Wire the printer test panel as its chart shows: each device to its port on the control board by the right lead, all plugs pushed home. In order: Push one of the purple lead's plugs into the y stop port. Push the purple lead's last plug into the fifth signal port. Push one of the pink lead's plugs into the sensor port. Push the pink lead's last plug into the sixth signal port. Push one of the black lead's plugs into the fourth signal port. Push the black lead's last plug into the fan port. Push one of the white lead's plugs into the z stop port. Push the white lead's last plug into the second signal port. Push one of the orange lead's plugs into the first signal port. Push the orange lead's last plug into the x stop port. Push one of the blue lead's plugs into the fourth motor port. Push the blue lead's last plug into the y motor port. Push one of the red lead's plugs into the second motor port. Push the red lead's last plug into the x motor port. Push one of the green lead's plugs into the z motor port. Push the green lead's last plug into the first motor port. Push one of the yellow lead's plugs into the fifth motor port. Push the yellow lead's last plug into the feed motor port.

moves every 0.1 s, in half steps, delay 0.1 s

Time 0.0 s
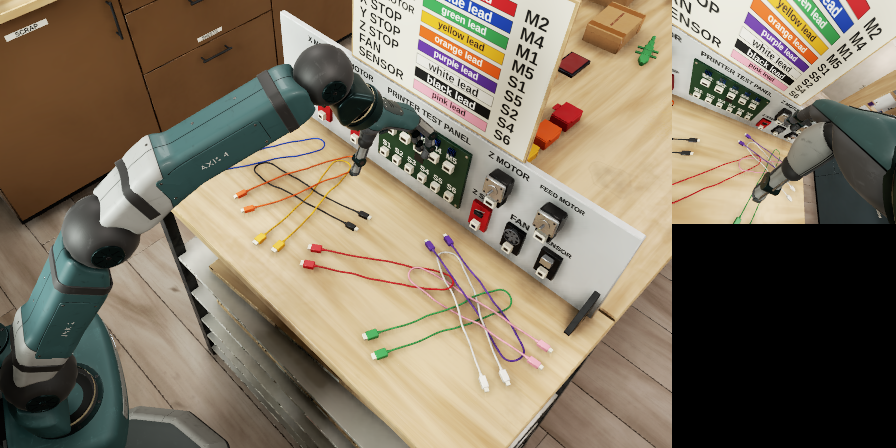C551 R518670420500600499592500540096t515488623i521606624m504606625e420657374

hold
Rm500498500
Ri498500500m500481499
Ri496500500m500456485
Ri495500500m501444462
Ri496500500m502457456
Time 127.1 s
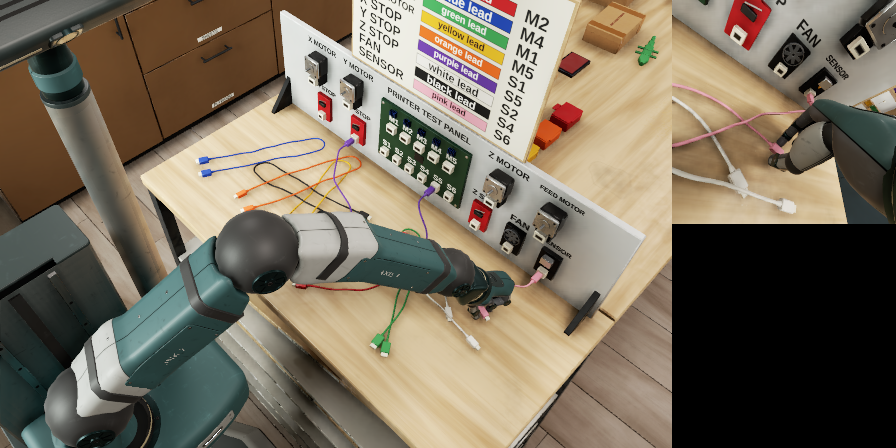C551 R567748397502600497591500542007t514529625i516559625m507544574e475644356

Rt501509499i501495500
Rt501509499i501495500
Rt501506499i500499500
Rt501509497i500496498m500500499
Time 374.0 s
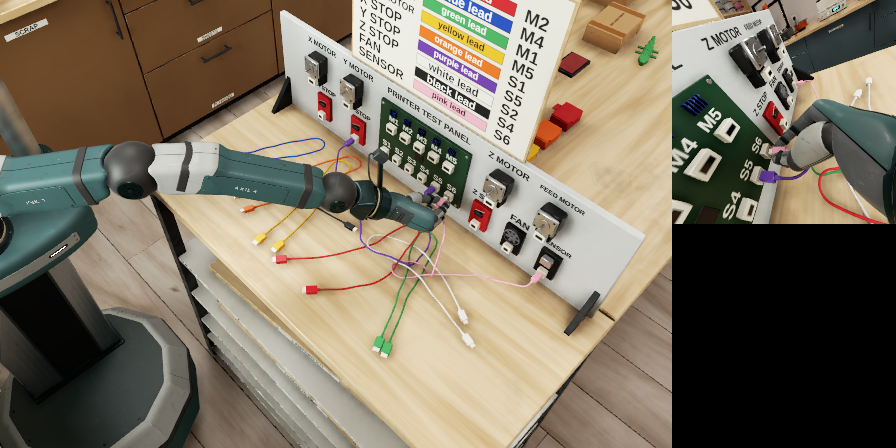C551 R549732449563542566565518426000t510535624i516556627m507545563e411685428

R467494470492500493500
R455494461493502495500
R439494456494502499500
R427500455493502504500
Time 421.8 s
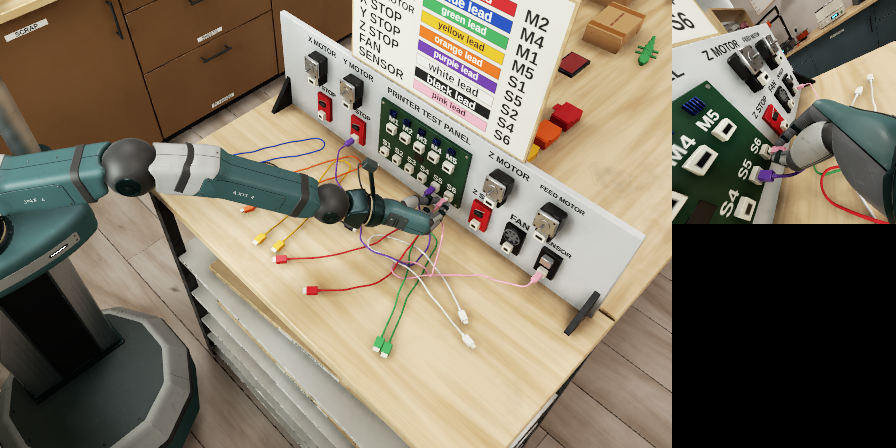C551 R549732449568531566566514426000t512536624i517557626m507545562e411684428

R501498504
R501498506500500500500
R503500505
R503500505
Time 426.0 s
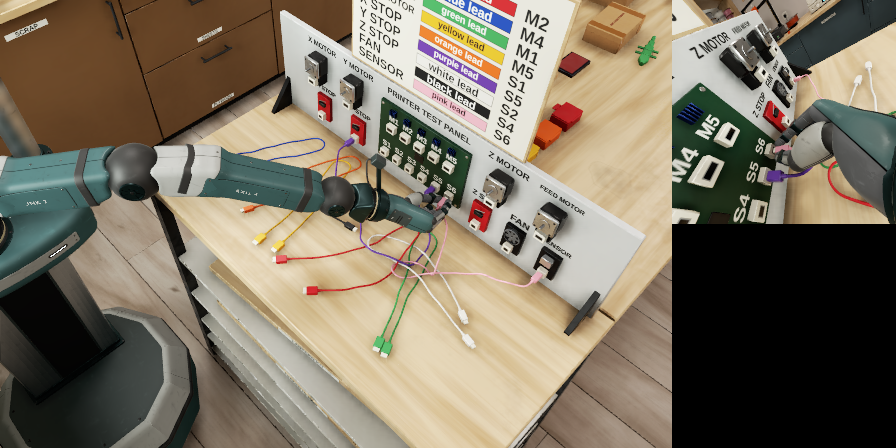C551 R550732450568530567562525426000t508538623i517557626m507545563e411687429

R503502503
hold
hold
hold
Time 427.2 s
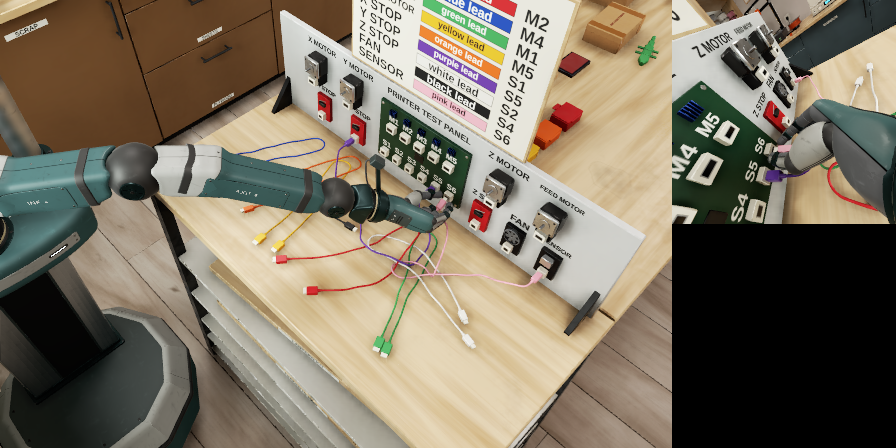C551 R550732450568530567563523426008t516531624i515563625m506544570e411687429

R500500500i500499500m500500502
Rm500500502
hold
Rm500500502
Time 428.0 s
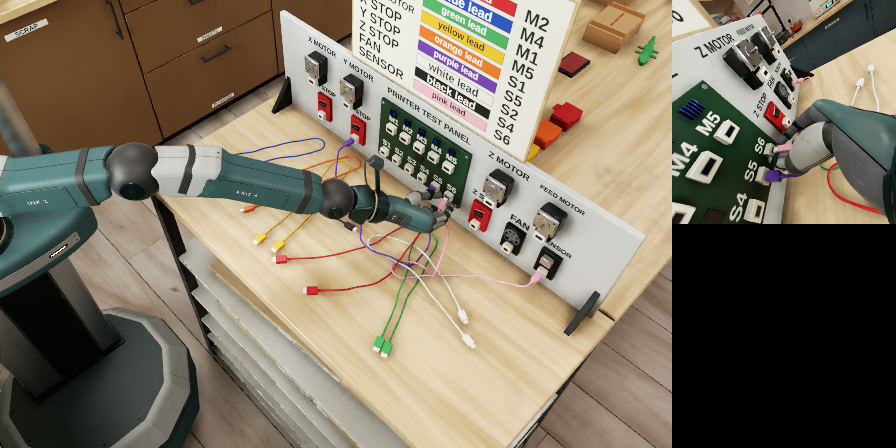C551 R550732450568530567564521426007t515531624i515563625m506544574e411687429

hold
R497500497495498497500
R494502493490498492500
R492504492488496490500
R492504492487496488500
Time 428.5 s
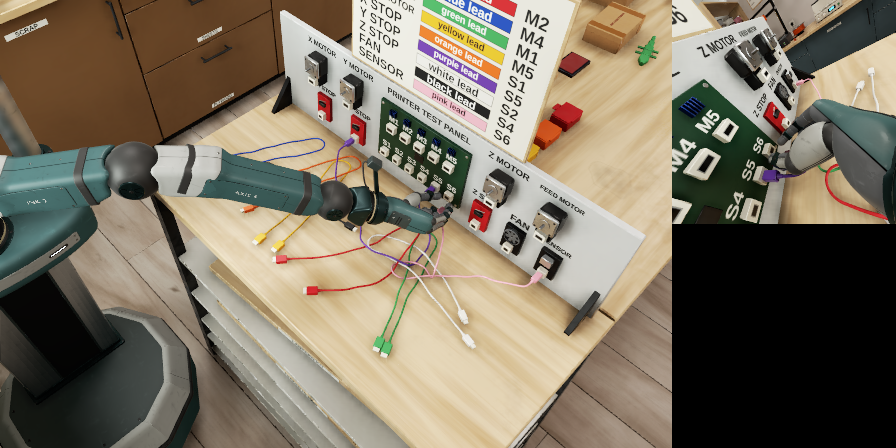C551 R550732450568530567565517426007t515531624i515563625m506544574e411686428

R494502493490498490500
R497502495492498493500
hold
R500500498498500498500
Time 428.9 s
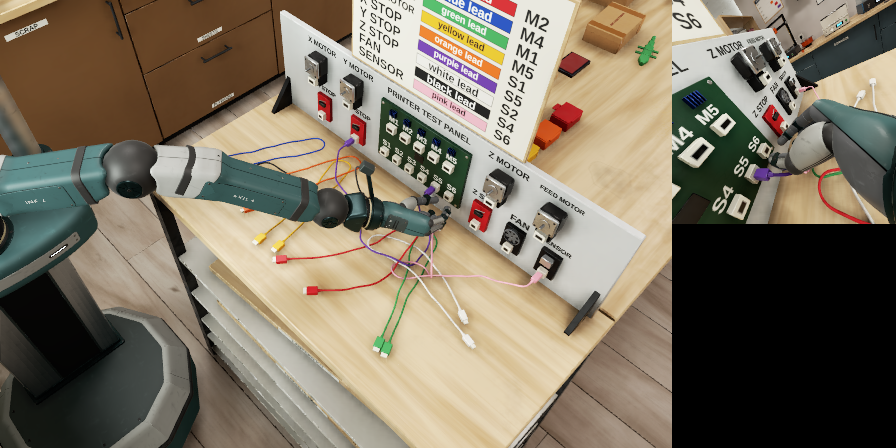C551 R549733448569531566567507426007t515531624i515563625m506544574e411685428

hold
hold
R496494491494500501500
R494486481489498505500t500497500i500503500
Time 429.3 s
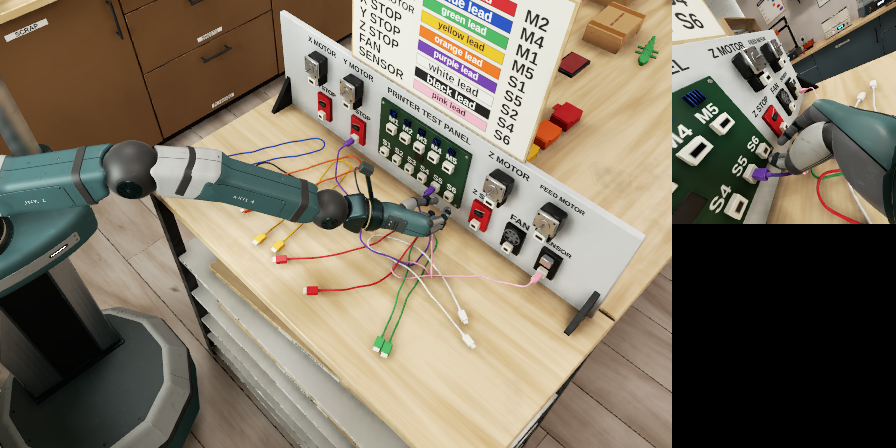C551 R549733448569531565567506426007t515531624i515563625m506544574e411685428

R493480469480498511500
R496480462471494519500
R502484463467492526500
R507490466469490529500
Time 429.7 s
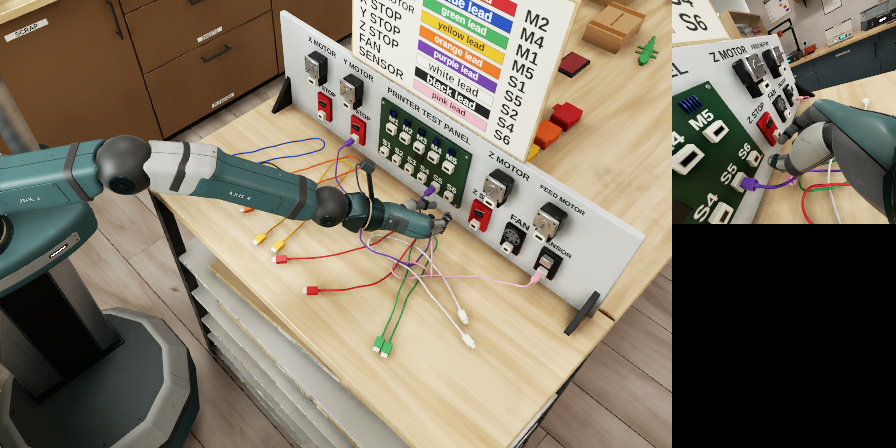C551 R548731443566542562568501427011t515529624i516565625m506544574e410679425

R507496474477492525500
R502498483485494518500
R500498490492496508500
R501498496497498503500
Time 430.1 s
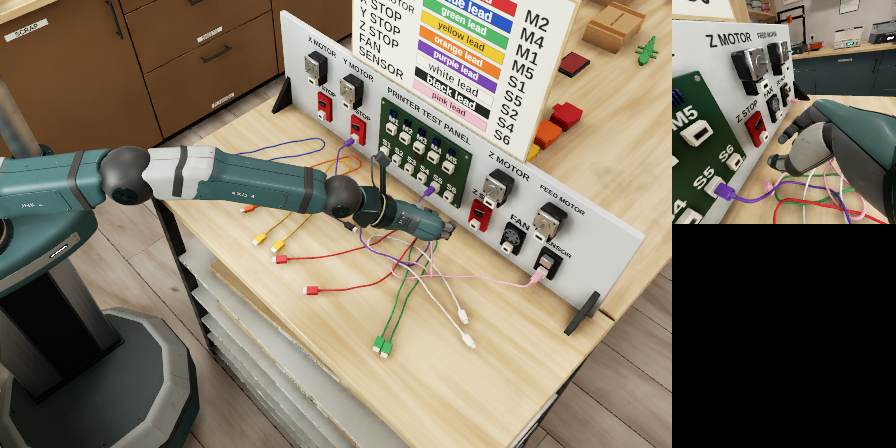C551 R548730436552565555573500431012t515528624i516565625m506544574e411684423

hold
hold
R498510511503500495500
R497522523504500491500
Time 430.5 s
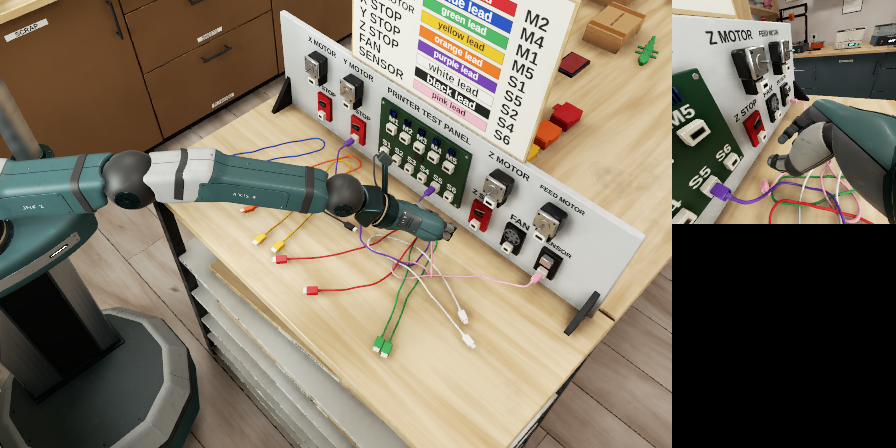C551 R549730436551567554573500432012t515528624i516565625m506544574e411686423

R497532533506498489500
R495538536505498487500
R496542529501496487500
R496542521496496491500t500499500
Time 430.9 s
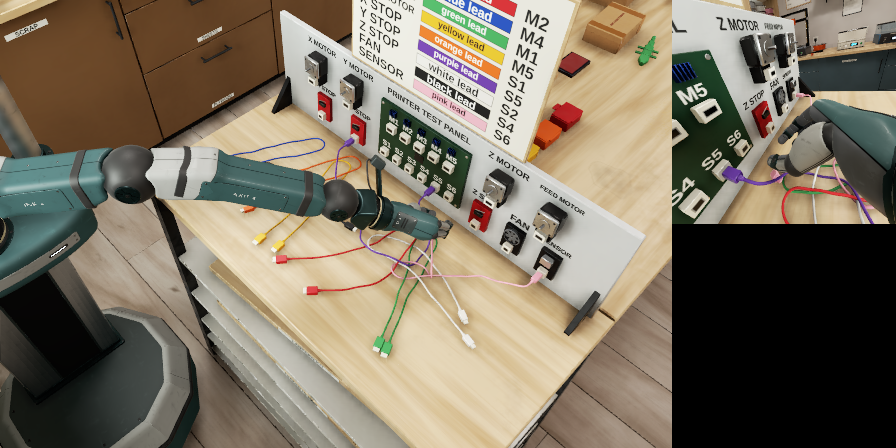C551 R548736442555561557574497432012t515528624i516565625m506544574e411685425

R497538513494494493500
R496532509492496493500i500501500
R497530505494496493500
R498524502495498495500
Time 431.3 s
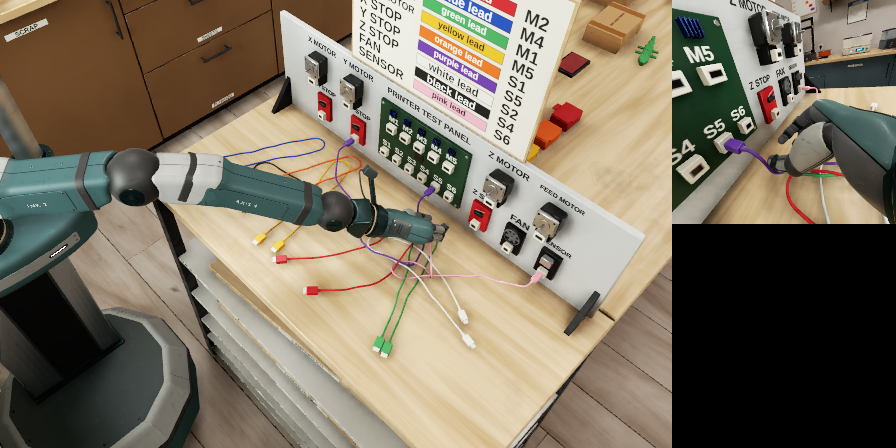C551 R547744445557560557575490435012t515528624i516565625m506544574e412689426

R498514500
hold
hold
Rt498499500
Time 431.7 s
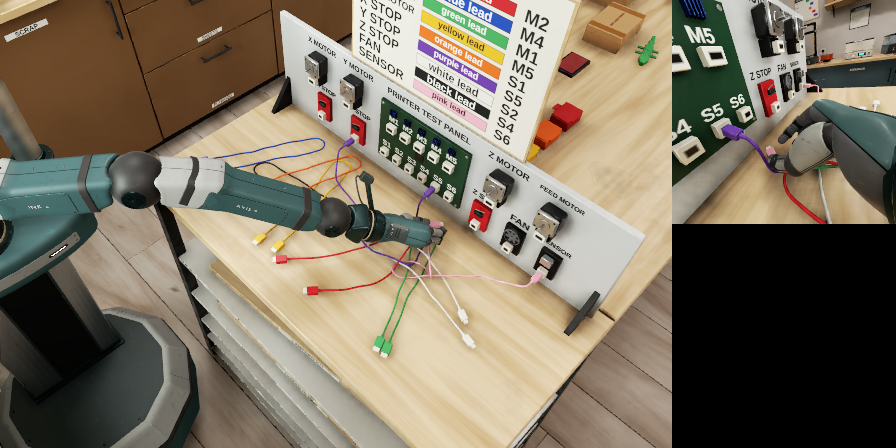C551 R547747445558560556576487436012t516528624i516566625m506544574e412690427

hold
hold
hold
R501500504506502501500t497499500
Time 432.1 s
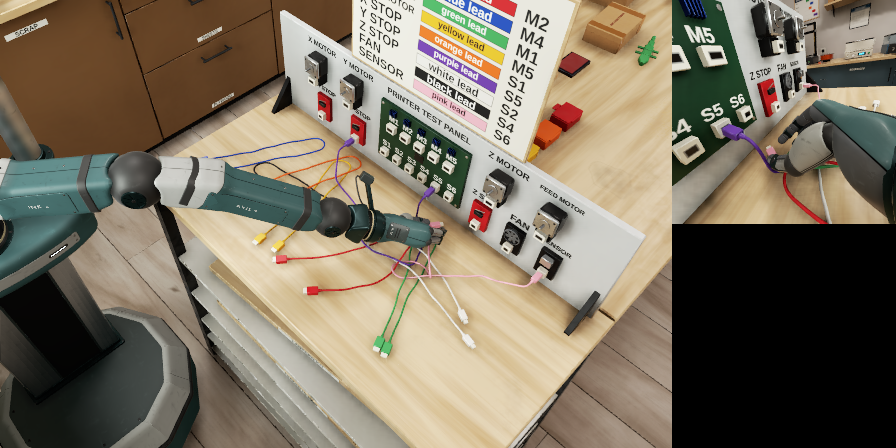C551 R547747445557560556576487436012t516528624i516566625m506544574e412690427

R502500510515504503500
R505504511520506506500
R506508509518508508500
R503512505511506506500
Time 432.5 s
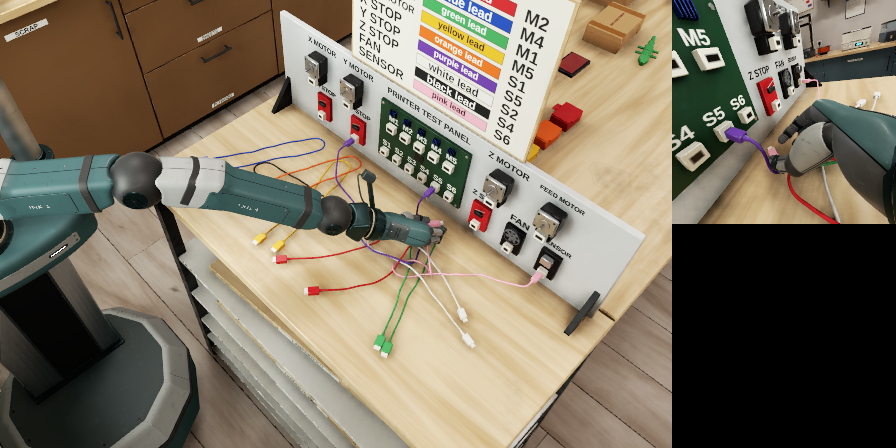C551 R547747447558557559575492434012t514528624i516566625m506544574e412692427

R500516502505502503500t499498501
hold
R502508500500500500500
R502508500t498499500i500496500
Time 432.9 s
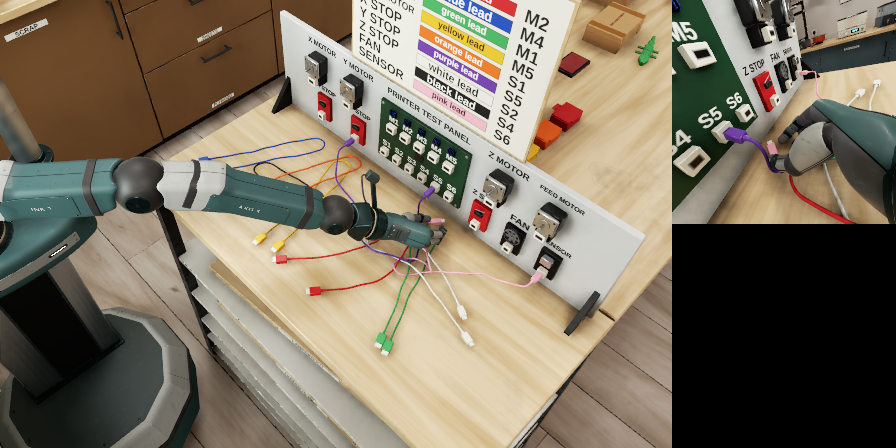C551 R548749448558554561573500431012t516528624i516566625m506544574e412695428

Rt499500500
hold
Ri500495500
Ri500495500
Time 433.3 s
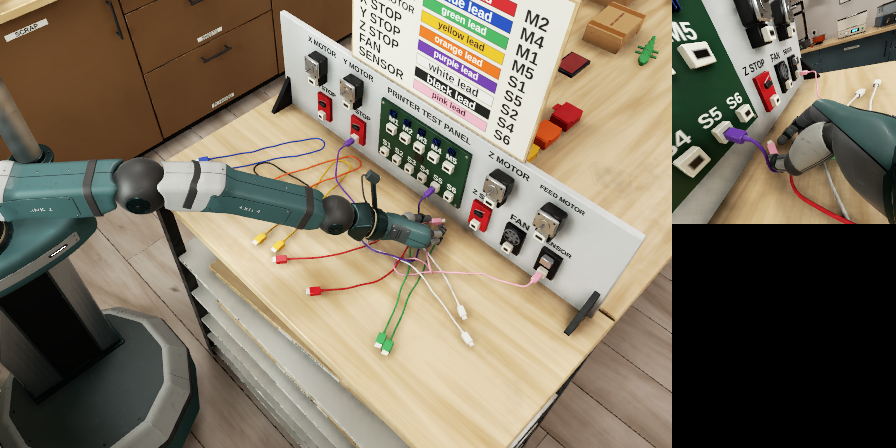C551 R548749448558554561573500431011t517528625i516563625m506544574e412695428

Ri500495500
Ri500494500
Ri500494500
Ri500493500
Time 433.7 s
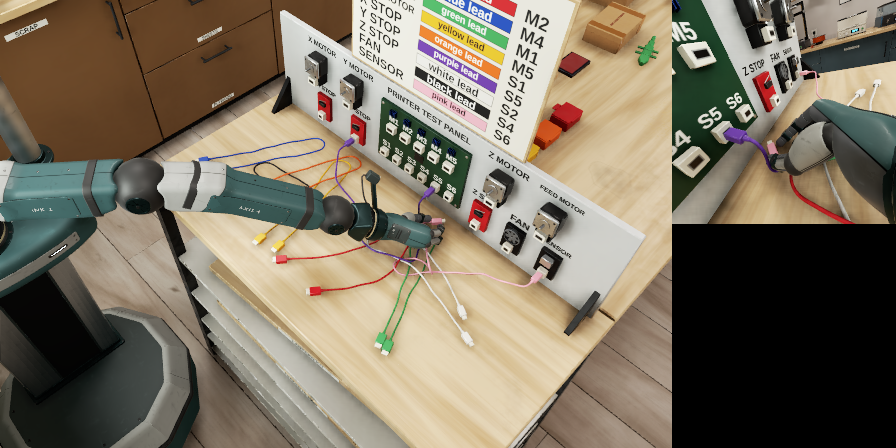C551 R548749448558554561573500431009t517528625i516559626m506544574e412695428

Ri500492499
Ri501492498
Rt499503500i501495499
Rt498507498i501494498m500500499
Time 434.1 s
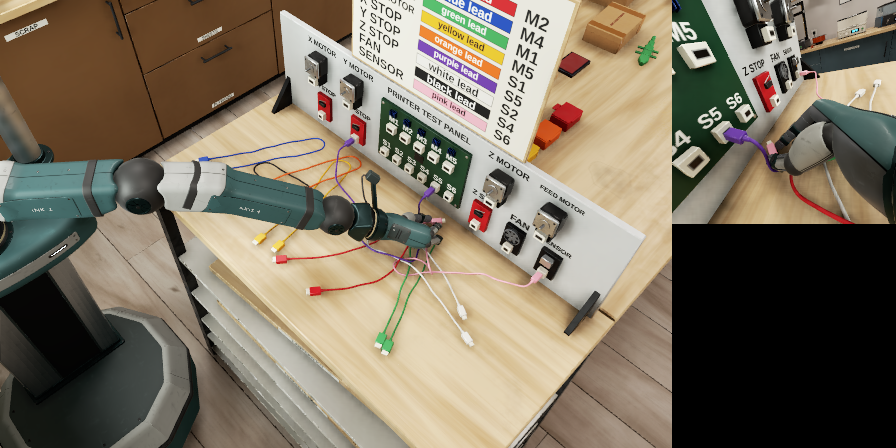C551 R548749448558554561573500431006t517528625i516552626m506544574e412695428

Rt498511498i501493498m500500497
hold
Rt497510498i501493498m500500497
Rm500500497
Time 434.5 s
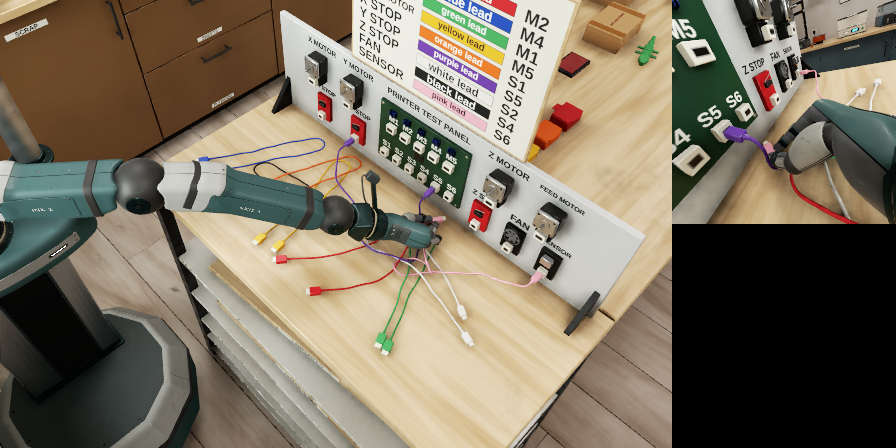C551 R548749448558554561573500431000t518531625i517548625m506544572e412695428

hold
Rt497509498i501493498m500500497
hold
R501500496
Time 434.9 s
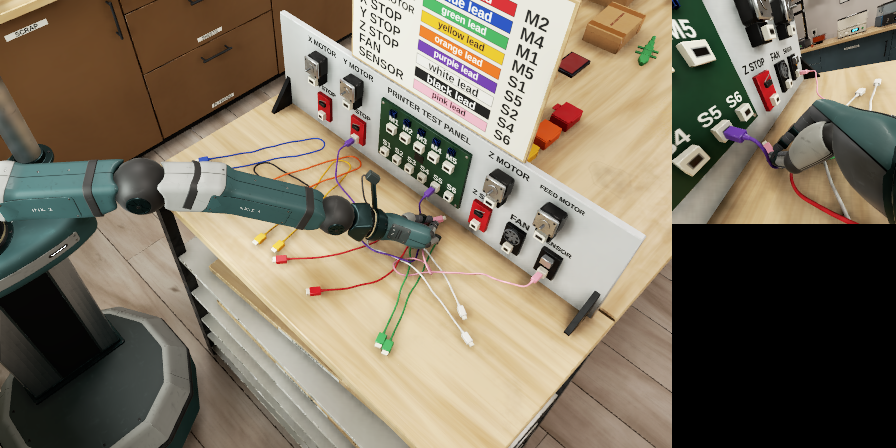C551 R548749448558554561573500431000t518531625i517547624m506544569e412695428

R500494492t497509498
R503490485500502500500
R506486478
R507488474500502500500t499508498
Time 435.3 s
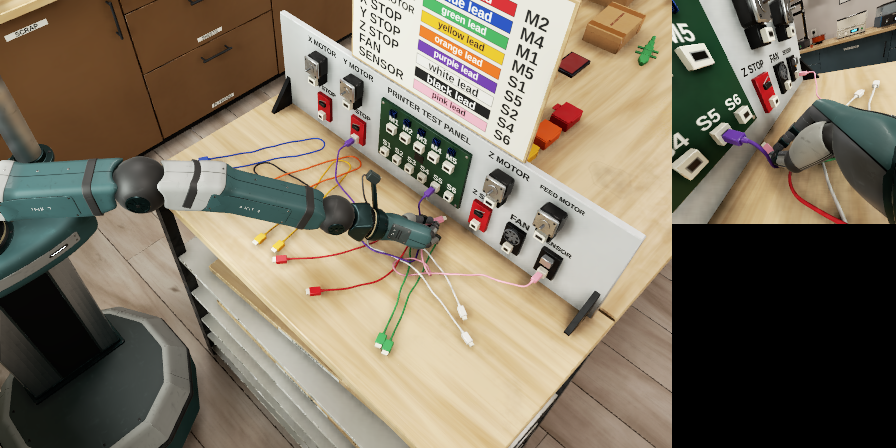C551 R548748447558554561572501431000t517533625i517547624m506544567e412694427

R507490476500502500500t500505498i501497499m500500499
R504494483500502498500t501506498i501496498m500500498
Rt500507498i501494498m500501498
R500498498t501509498i501492497m500501497
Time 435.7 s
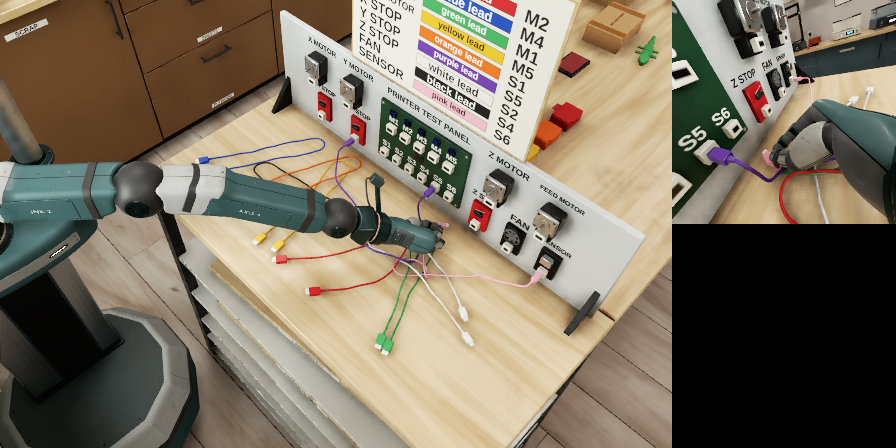C551 R549746443559554560571501430000t515535624i518546624m506544567e412695425

Rt501510497i501491496
Rt501512496i502490495
Rt501513496i501490495m500500499
Rt502514496
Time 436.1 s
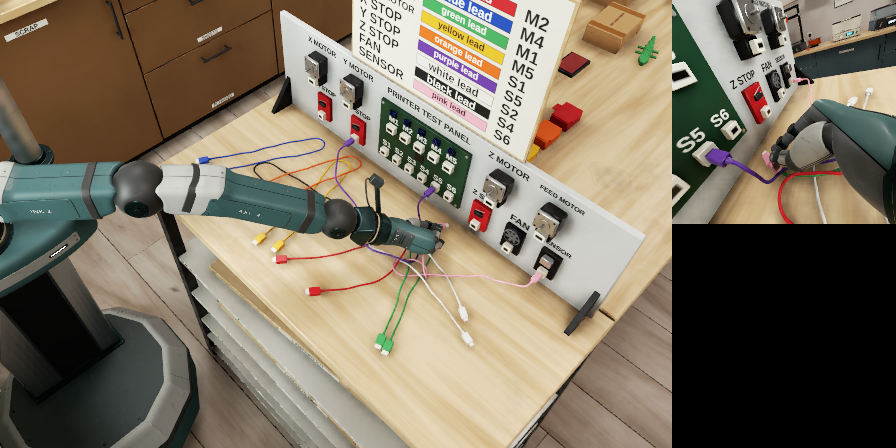C551 R549746442559554560571500429000t515534624i520543623m506545564e412695425

hold
Rt502515496i501493497
Rt502510497i500501500m500499503
Rt501502499i497515504m500498507
